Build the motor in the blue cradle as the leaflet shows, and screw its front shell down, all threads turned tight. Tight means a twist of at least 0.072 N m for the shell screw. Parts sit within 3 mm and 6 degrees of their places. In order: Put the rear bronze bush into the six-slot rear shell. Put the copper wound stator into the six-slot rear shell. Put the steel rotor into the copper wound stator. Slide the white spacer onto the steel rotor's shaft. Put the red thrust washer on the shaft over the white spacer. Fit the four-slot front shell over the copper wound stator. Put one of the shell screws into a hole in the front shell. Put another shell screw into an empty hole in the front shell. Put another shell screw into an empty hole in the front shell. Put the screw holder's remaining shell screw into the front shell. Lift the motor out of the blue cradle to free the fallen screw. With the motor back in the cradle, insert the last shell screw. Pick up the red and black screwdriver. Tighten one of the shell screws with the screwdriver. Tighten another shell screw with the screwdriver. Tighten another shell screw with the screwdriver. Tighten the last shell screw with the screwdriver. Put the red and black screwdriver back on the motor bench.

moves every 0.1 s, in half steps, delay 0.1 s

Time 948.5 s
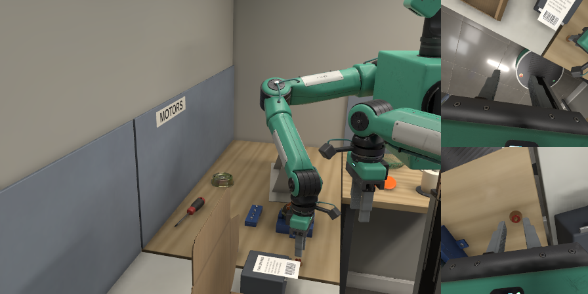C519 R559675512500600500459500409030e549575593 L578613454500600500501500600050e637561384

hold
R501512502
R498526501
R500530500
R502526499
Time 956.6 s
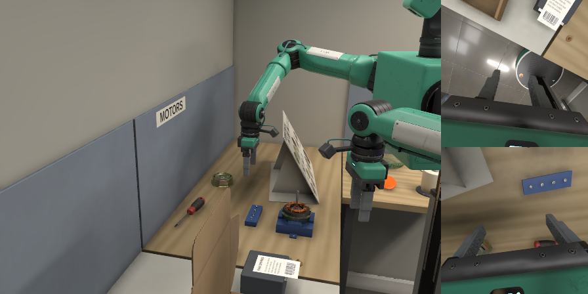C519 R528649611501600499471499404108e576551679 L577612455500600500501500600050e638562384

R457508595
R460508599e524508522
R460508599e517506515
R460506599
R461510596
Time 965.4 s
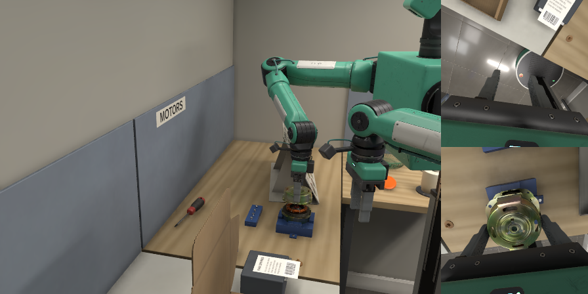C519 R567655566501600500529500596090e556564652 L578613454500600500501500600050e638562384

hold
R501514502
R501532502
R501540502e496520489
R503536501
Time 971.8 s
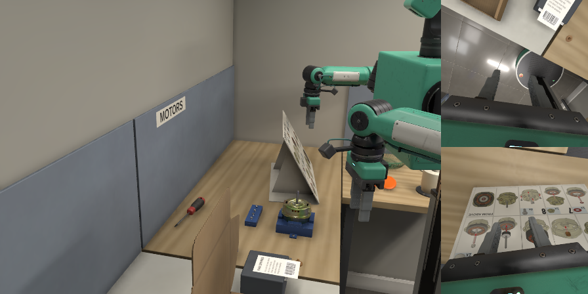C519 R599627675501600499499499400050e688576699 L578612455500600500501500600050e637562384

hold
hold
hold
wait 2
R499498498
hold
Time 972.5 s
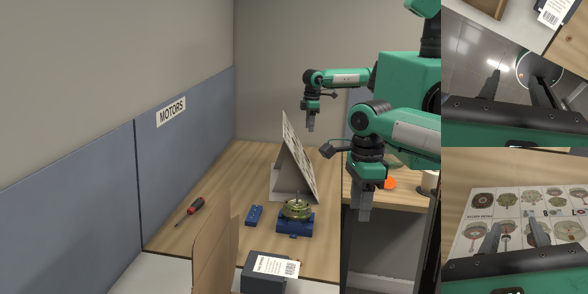C519 R599629674501600500499500400050e688576699 L578612455500600500501500600050e637562384

hold
hold
L491504524500502500509
L477510553500504500500
L466516578500506500500
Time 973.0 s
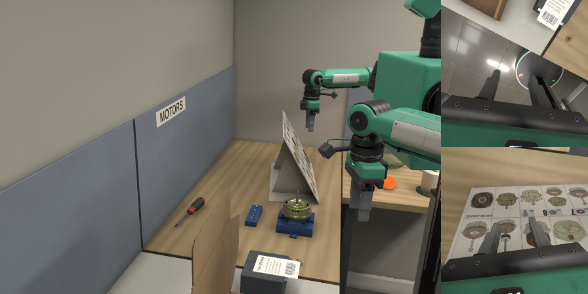C519 R599629674500600500499500400050e687576699 L577613457500600500501500600058e634562384

L460520592500506500500
L464520599500508500500e364506547
L471520601501508502500e371508557
L482520602501508502500
L491520604500508500500
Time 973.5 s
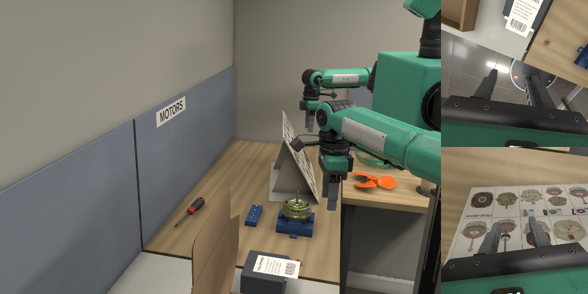C519 R598629674501600500499500400050e688576699 L566619484500600499508501600059e593566399

L500520605502508499500
L502522606503508501500
L504522606501508502500
L506522605500506500500e415516602
L506522605502506499500e426514605
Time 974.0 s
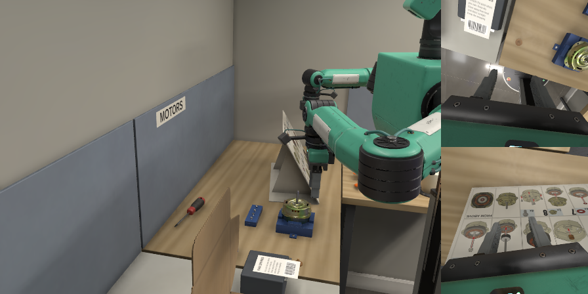C519 R598629674501600500499500400050e688576699 L566625511500600499515501599059e571570418

L504522606503508501500
L506522605503508501500
L506520605501508502500
L504520606501508502500
L506522605502508499500
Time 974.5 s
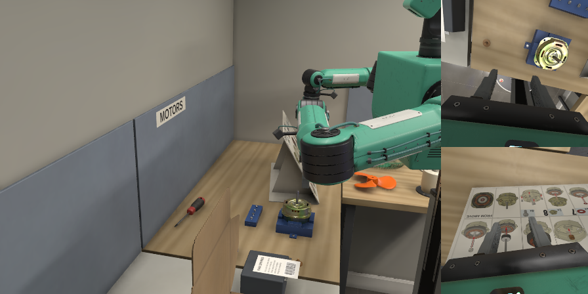C519 R598629675501600500499500400050e688576699 L566631540500600499522501598059e553575449

L505524601502508499500
L504526593503508501500
L503532562
L503534529500502500500
L502522506
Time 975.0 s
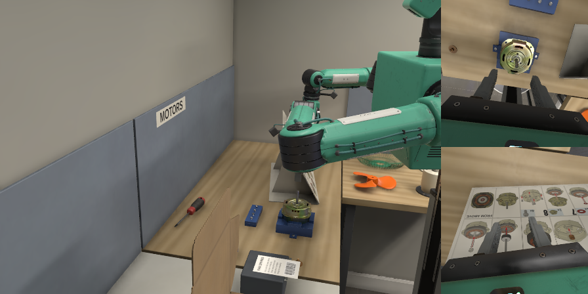C519 R598629675501600500499500400050e688576699 L567638566500600500528500596059e548581475

L501506497
hold
hold
hold
hold
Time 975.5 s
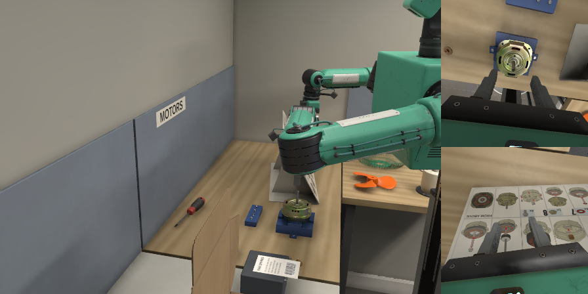C519 R598629674501600500499500400050e688576699 L567642567500600500529500596059e548582476

L503498495
L502498493
hold
hold
L485512513501506502460
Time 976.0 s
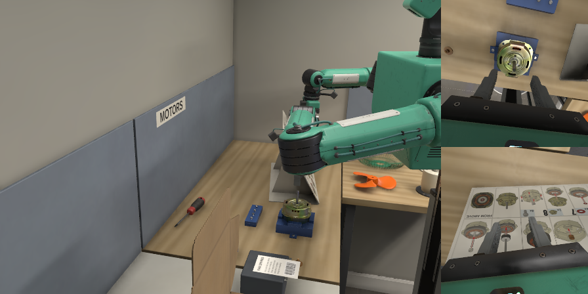C519 R598629674501600500499500400050e688576699 L567642566500600500529500596059e548582476

L467526527500514500460
L450540541500520500466
L440546550500524500500
L437548553500526500500
L435550554501526502500
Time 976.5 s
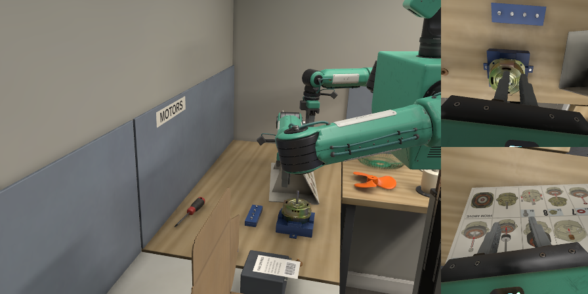C519 R598629675501600500499500400050e688576699 L557650575500600499542501591018e549585483

L437552553501526502500
L440552550500524500500
L456554539501518502500
L472556524501512502500
L488550510
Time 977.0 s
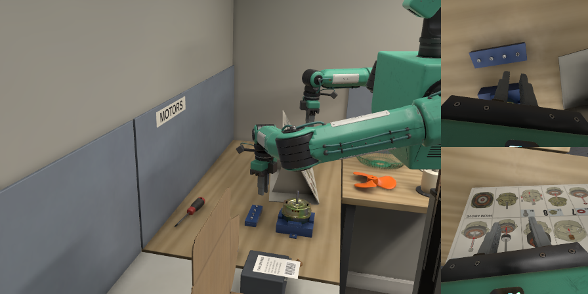C519 R598629675501600500499500400050e688576699 L540666590500600499561501579018e552591501

L496538501
L500520500
L501506497
hold
hold
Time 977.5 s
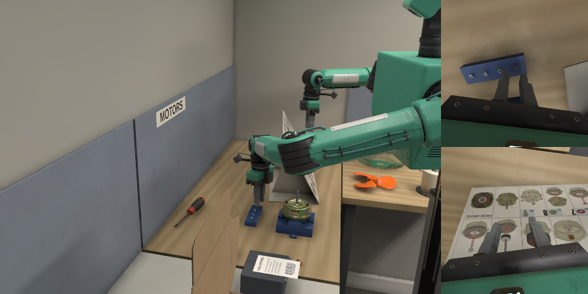C519 R598629674501600500499500400050e688576699 L538674591500600499562501578018e553594503

L501508502
L497518503
L499522503
L502520499
L503512497
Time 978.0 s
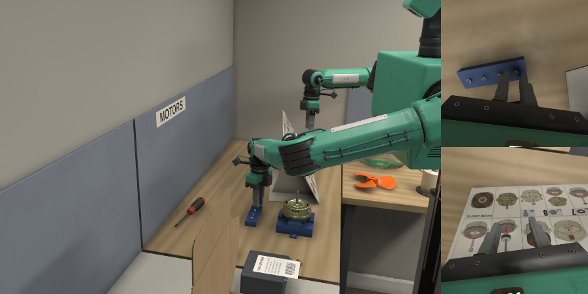C519 R598629675501600500499500400050e688576699 L538677592500600499562501578018e554596504

hold
hold
L502498499502500499489
hold
hold
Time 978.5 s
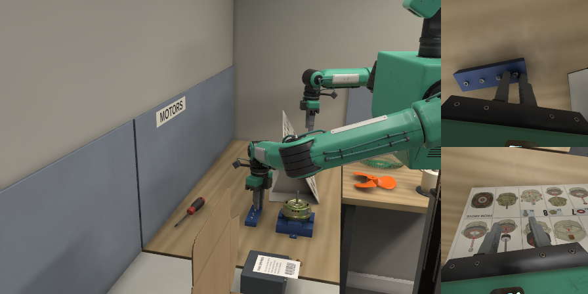C519 R598629675501600500499500400050e688576699 L538679592501600499562500578008e554597504

hold
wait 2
L501480497
L503460495
L507448487501502502500
L513444475500504500500
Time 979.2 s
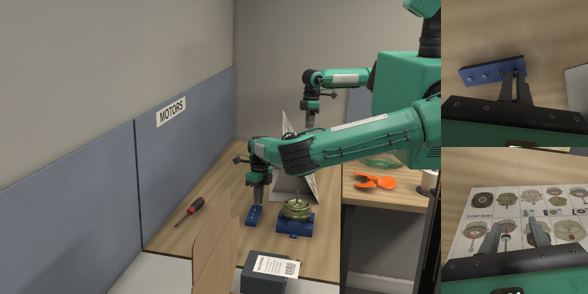C519 R598629675501600500499500400050e688576699 L538674591500600500562500578008e553595503

L522448449500510500500
L535458424500518500500
L545468410500520500500e489484413
L553472410499522498500e496488413
L565474419499522498500
